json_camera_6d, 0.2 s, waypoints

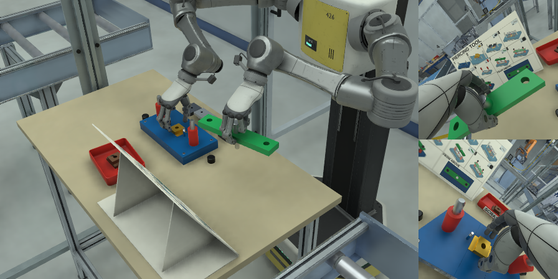R -110 -56 1646, 3 80 60, -81 37 -45, 53, tips 13 15 134, 26 85 136, 7 85 136, -11 45 64. L 77 -17 1348, 6 81 59, 63 -49 61, 41, tips 14 -21 134, 26 -78 135, 7 -79 135, -11 -47 60. Base. Camera 986, -5 -80 -59
{"right": {"position": [-0.110, -0.056, 1.646], "rotation": [0.588, 0.467, -0.661, -0.808, 0.374, -0.455], "gripper": 0.053, "thumb": [0.013, 0.015, 0.134], "index": [0.026, 0.085, 0.136], "middle": [0.007, 0.085, 0.136], "ring": [-0.011, 0.045, 0.064]}, "left": {"position": [0.077, -0.017, 1.348], "rotation": [-0.775, -0.336, 0.535, 0.629, -0.488, 0.605], "gripper": 0.041, "thumb": [0.014, -0.021, 0.134], "index": [0.026, -0.078, 0.135], "middle": [0.007, -0.079, 0.135], "ring": [-0.011, -0.047, 0.060]}, "base": [0.000, 0.000, 0.000]}

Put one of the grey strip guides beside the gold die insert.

{"right": {"position": [-0.084, -0.081, 1.656], "rotation": [0.588, 0.467, -0.661, -0.808, 0.374, -0.454], "gripper": 0.067, "thumb": [0.011, 0.008, 0.134], "index": [0.026, 0.092, 0.136], "middle": [0.007, 0.092, 0.136], "ring": [-0.011, 0.044, 0.070]}, "left": {"position": [0.077, -0.019, 1.347], "rotation": [-0.775, -0.336, 0.535, 0.629, -0.487, 0.606], "gripper": 0.027, "thumb": [0.021, -0.065, 0.118], "index": [0.023, -0.056, 0.128], "middle": [0.005, -0.057, 0.127], "ring": [-0.011, -0.046, 0.060]}, "base": [0.000, 0.000, 0.000]}
